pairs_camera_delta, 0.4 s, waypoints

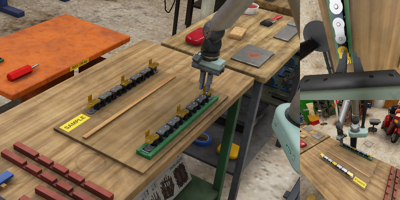R 203 -49 1686, -8 85 52, -83 -34 44, 14. Camera 887, 8 -85 -52

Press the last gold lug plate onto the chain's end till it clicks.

position x=+4 y=-45 z=-26 rotation rx=+0.0 ry=+0.0 rz=+0.2 grip=+52
